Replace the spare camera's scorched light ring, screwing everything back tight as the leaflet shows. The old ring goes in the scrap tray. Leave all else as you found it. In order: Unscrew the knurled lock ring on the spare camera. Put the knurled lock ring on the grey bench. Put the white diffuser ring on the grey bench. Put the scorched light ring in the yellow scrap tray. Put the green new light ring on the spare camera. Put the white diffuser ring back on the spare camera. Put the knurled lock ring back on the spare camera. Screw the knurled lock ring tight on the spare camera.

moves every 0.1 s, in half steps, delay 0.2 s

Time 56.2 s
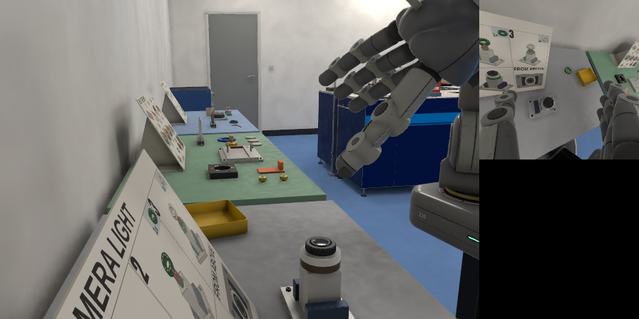C513 R537520375437567540519464591152t500408676i530590678m500590678r470590678e619445433

hold
B495500500
B482500500
B467500499
B456500499
B451500499
B453500499
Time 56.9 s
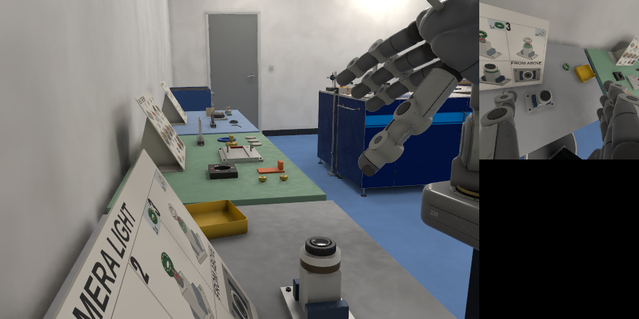C513 R549520379438567540519464591152t500408676i530590678m500590678r470590678e631445437

B462500499
B476500499
B491500500
hold
hold
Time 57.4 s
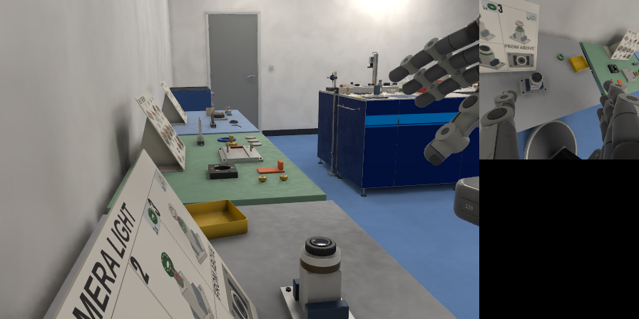C513 R565520384437567540519464591152t500408676i530590678m500590678r470590678e648445443

hold
hold
Ri500504499r500504499
Ri500514494r500514494
Ri500524486r500524486
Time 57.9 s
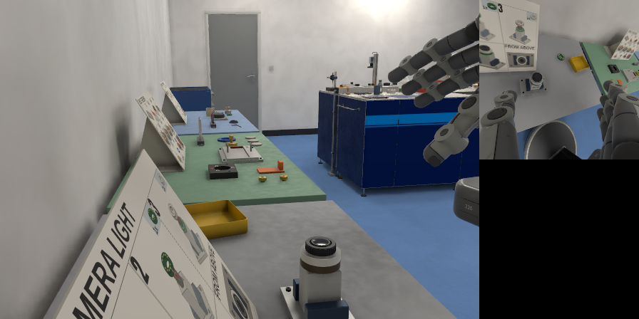C513 R565520384437567540519464591152t500408676i530592678m500590678r470592678e647445443

Ri500521487r500521487
Ri500516489r500516489
Ri500513490r500513490
hold
hold
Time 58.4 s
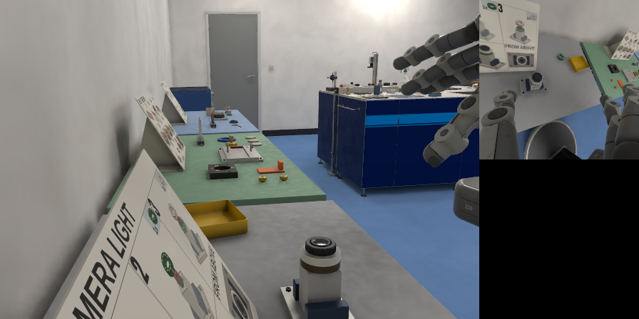C513 R565520384437567540519464591152t500407676i530620661m500590678r470620661e647445443

R493504501496502498500t500502500m500499500
R487508501490506498500t500510500m500490500
R476512500483512496500t500512500m500488500
R467518502477516491500t500510499m500489499
R462522502474520491500t500509499m500490499
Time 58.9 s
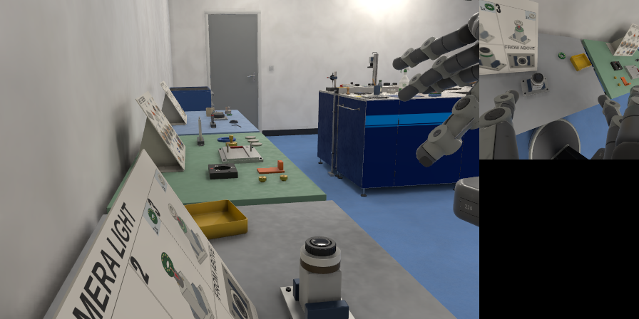C513 R562522384441571538524470593141t500416677i530624657m500581679r470624657e647445442

R462524502474520491500t500507500m500489500
R463524500472520490500t500507500m500488500
R462524502472522490500t500507500m500488500
R462524502475522490500t500507500m500488500
R462524502477522488500t500508499m500488500
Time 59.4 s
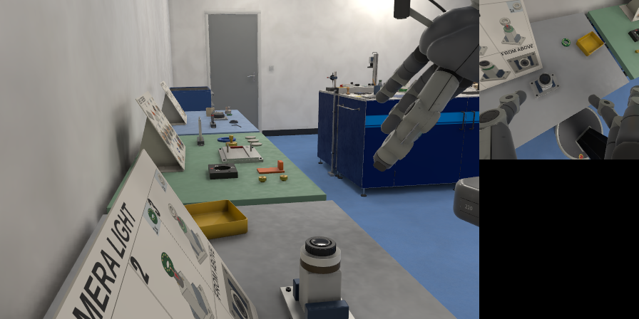C513 R552529384455585529541491591112t500428676i530624657m500563678r470624657e642446439

R464526502477524488500t500508499m500488500
R464528502477524488500t500509500m500488500
R464528502478524487500t500509500m500488500
R464528502480524486500t500510500m500489500
R467530502481526484500t500510500m500495500
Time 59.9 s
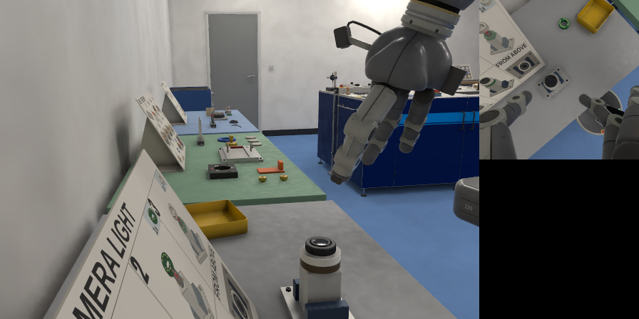C513 R541538384473595517563504577079t500440676i530624657m500543678r470624657e635447433

R469532501481526484500t500510500m500496500
R470534502483526486500t500511500
R471536504484526485500t500512500
R476536503484526485500t500502500m500496500
R482534500487524485500t500506499i500497503m500487497r500497503
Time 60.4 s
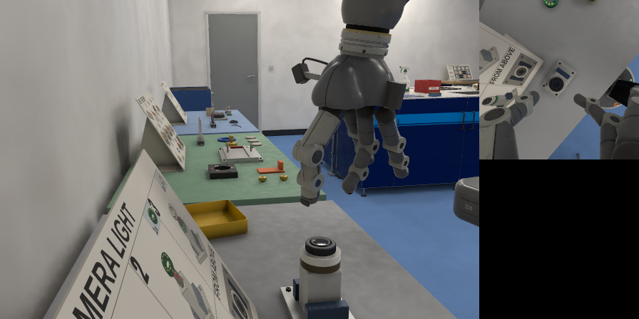C513 R533547384490599508580504559060t500454676i530624657m500538678r470624657e623451426

R491528502490518488500t500501500i500500499m500499500r500500499
R496518501493510492500t500507499i500499501m500495499r500499501
R498508501497504497500t500503500i500502498m500507501r500502498
hold
hold
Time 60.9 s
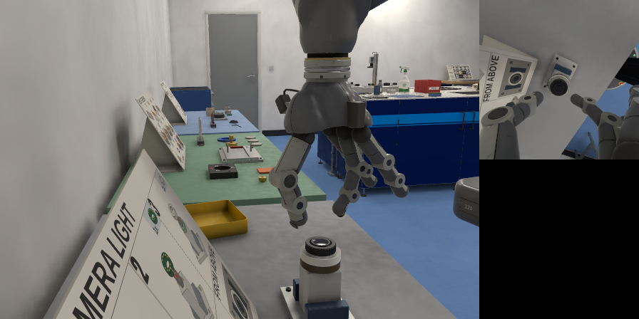C513 R531553384500600500588500547050t500460675i530624658m500533677r470624658e616454423

Ri500503497r500503497
hold
R501506502
R501516502
R500526500
R498534501
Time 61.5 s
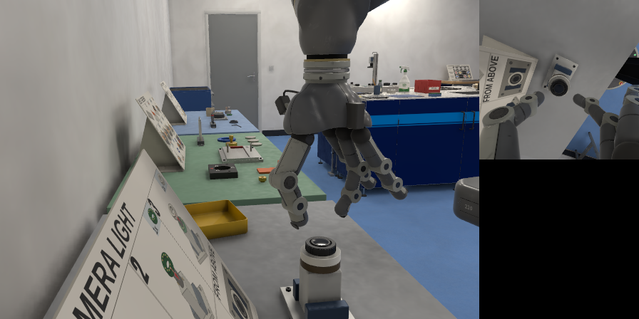C513 R531554384500600500588500547053t500460676i530622659m500537678r470622659e616454423

R498536501
R500532500
R500522500
R500514500
hold
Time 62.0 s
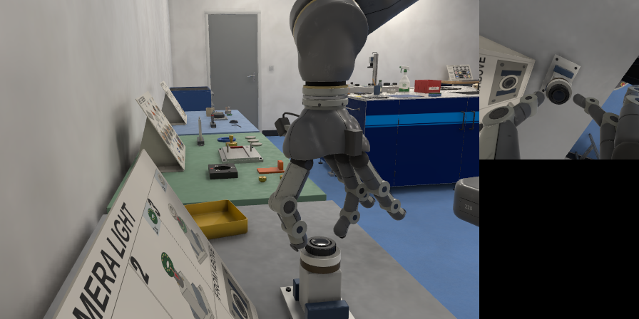C513 R531563384500600501588500547054t500460676i530622659m500537678r470622659e614455421

hold
hold
Rt500504500i500503498m500496500r500503498
hold
Rt500504500m500496500
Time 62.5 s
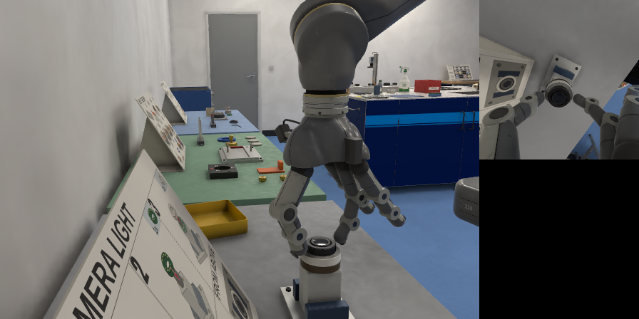C513 R531564384500600500588500547052t500461676i530623659m500536678r470623659e613455421

Rt500504500m500496500
Rt500504500m500496500
Rt500504500m500496500
Rt500504500m500496500
Rt500502500
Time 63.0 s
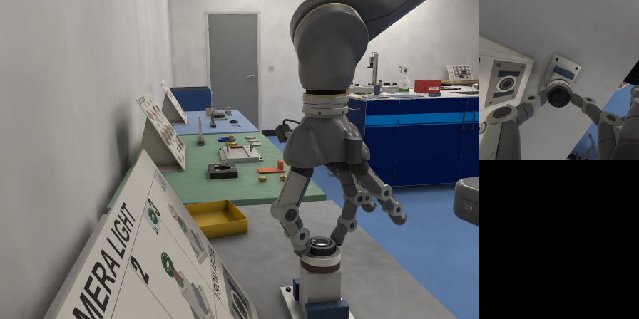C513 R531564384500600500588500547040t500467676i530625657m500530678r470625657e613455421

Rt500509498i500495505m500485496r500495505
Rt500516495i500493506m500475491r500493506
R500500500499498498500t500518494i500493506m500472489r500493506
R500500500499492498500t500520494i500490508m500471489r500490508
R500500500500478500500i500494505r500494505
R500500500500460500500t500519494i500495503r500495503
R500500500500440500500i500497502r500497502
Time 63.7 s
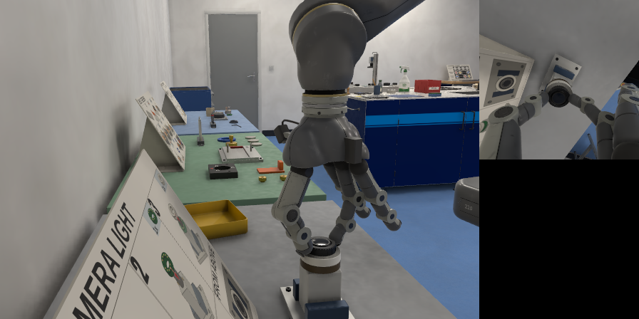C513 R531564384500600500584500554036t500469675i530612668m500528677r470612668e613455422

R500500500500418500500i500496502r500496502
R500500500500406500500i500495503r500495503
R500500500500402500500
R500500500500402500500i500495503r500495503
R500500500500402500500
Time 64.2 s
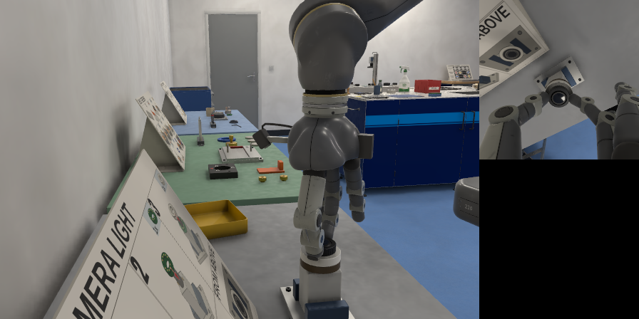C513 R531564384500600500530500595036t500469675i530605672m500528677r470605672e612455425

R500500500500402500500
R500500500500402500500
R500500500500402500500
R500500500500402500500
R500500500500402500500
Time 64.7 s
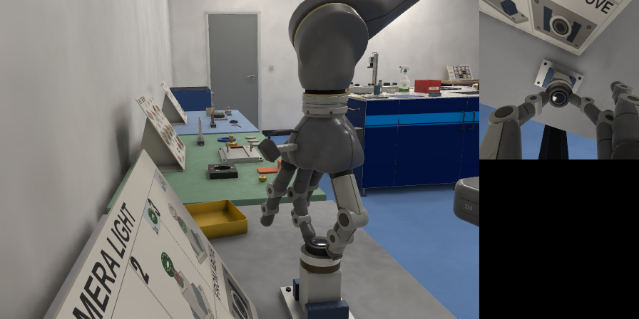C513 R531564384500600500439500579036t500469675i530601674m500528677r470601674e610455428

R501500502500402500500
R501500502500402500500
R501500502500404500500
R501500502500402500500
R501500502500402500500
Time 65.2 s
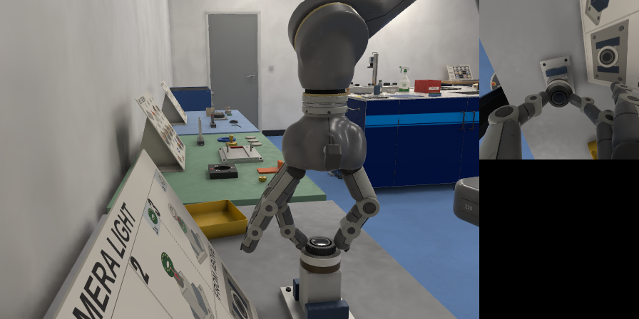C513 R531564384500600500400500495036t500469675i530601674m500528677r470601674e608455432

R501500502500402500500
R501500502500404500500
R501500502500404500500
R501500502500402500500
R501500502501402502500e489504518
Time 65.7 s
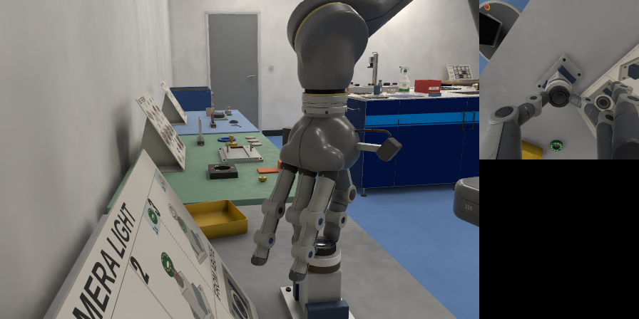C513 R531564384500600499455499411036t500469675i530601674m500529677r470601674e606456435

R501500502500402500500
R501500502500402500500
R501500502500402500500
R501500502500402500500
R500500500500404500500
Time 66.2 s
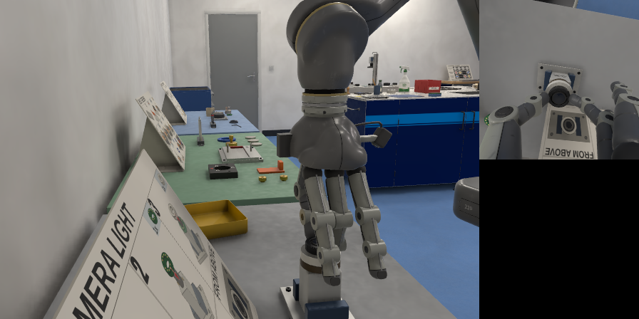C513 R531564384500600500539500408036t500469675i530601674m500529677r470601674e603457440

R501500502500404500500
R501500502500402500500
R500500500500402500500
R500500500500412500500
R500500500500450500500
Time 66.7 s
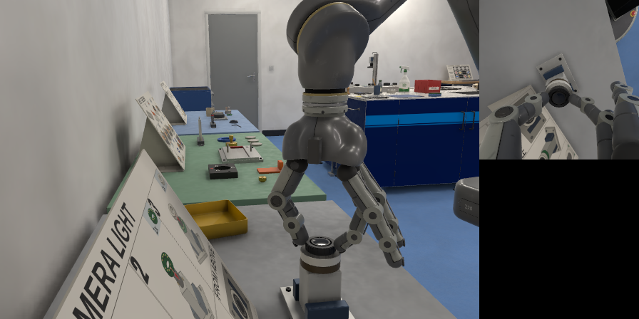C513 R531564384500600500599500488036t500469675i530601674m500528677r470601674e601458444

R500500500500486500500
hold
hold
Rt500513496m500479493
R500500500500502500500t500504499m500494499
R500500500500508500500t500499500m500501500
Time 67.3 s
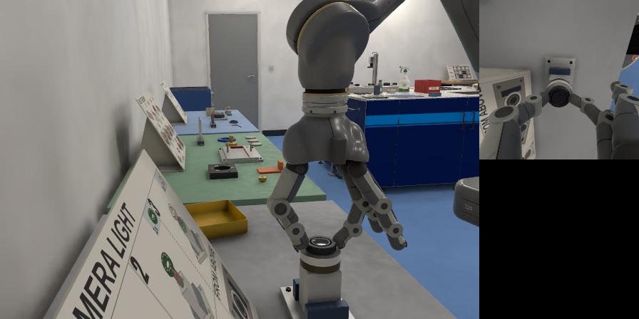C513 R531564384500600500599500511036t500469675i530601674m500528677r470601674e600458445

R500500500500518500500t500498500m500502500
R500500500500552500500t500497500m500503500
R500500500500586500500t500496500i500502499m500504500r500502499
R500500500500600500500t500495500i500512492m500505500r500512492
R500500500500602500500i500513491r500513491
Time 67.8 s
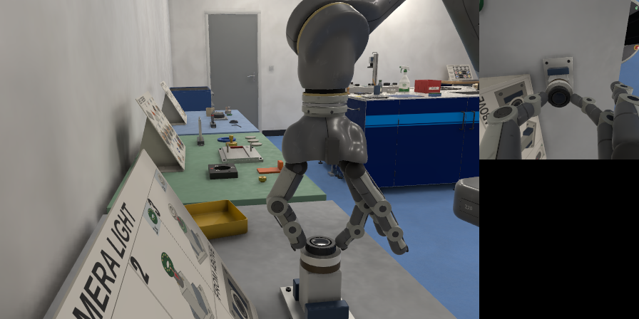C513 R531564384500600500598500481043t500466675i530601674m500532678r470601674e601458443

R500500500500602500500i500513491r500513491
R500498500500602500500i500513490r500513490
R500498500500600500500i500510492r500510492
R500500500500596500500
R500500500500596500500r500503497
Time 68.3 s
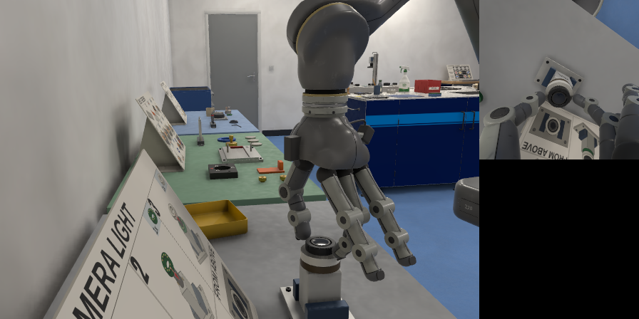C513 R531564384500600500537500407051t500462675i530620661m500536678r470620661e604456438

R500500500500596500500
R500500500500596500500i500501499
R501500502500598500500
R501498502498598501500
R500498500500596500500
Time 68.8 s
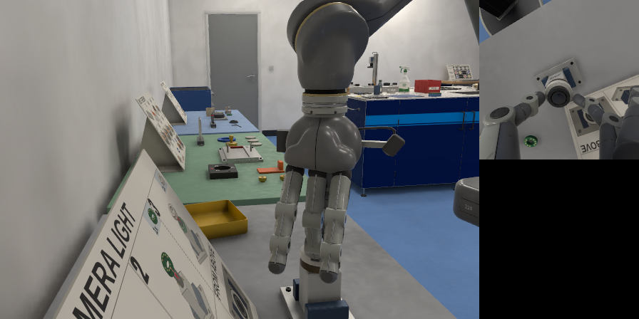C513 R531564384500600500446500416051t500462675i530624657m500536678r470624657e607456434

R500500500499596498500
R500502500500596500500
R501500502500596500500e503498495
R500500500500596500500
R498500501500596500500
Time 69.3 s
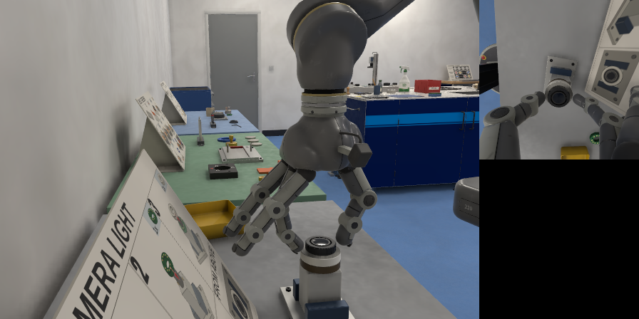C513 R531564384500600500400500496051t500462675i530624657m500536678r470624657e608455431

R502500499500596500500
R502500499500596500500
R500500500500596500500
R498500501500596500500
R500500500500596500500
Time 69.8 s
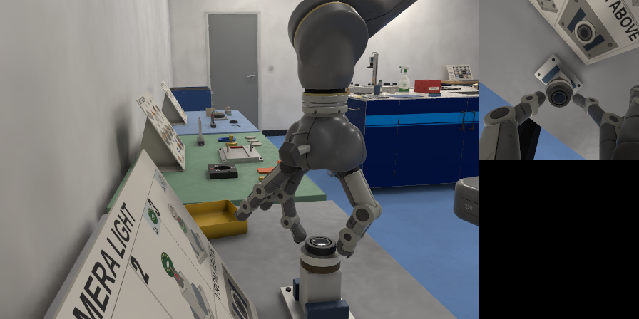C513 R531564384500600500438500579051t500462675i530624657m500536678r470624657e610455427

R500500500500596500500
R500500500500596500500
R500500500500596500500
R500500500501596502500
R500500500500598500500
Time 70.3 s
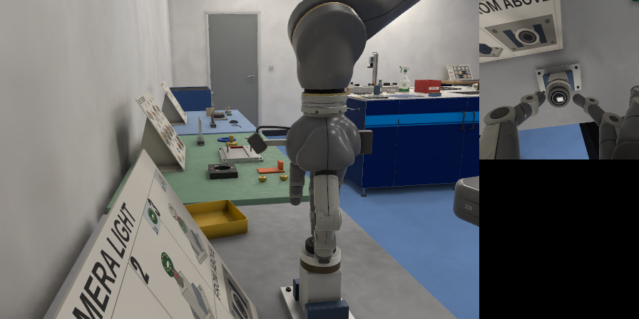C513 R531564384500600499537500593051t500462675i530624657m500536678r470624657e612455424

R500500500500598500500
R500500500500594500500
R500500500500562500500
hold
hold
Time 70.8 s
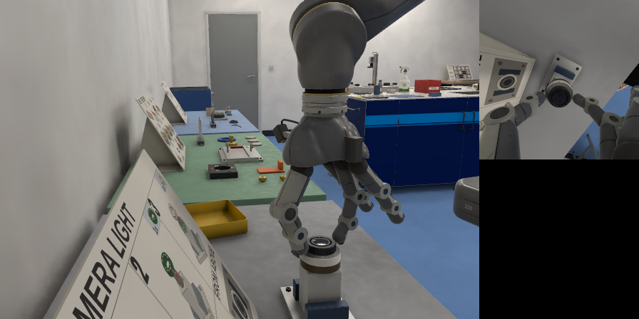C513 R531564384500600499593500536051t500462675i530624657m500536678r470624657e614455420

hold
R502500499t500503500m500497500
Rt500504500m500495500
Rt500504500m500495500
R500500500500498500500t500504500m500495500
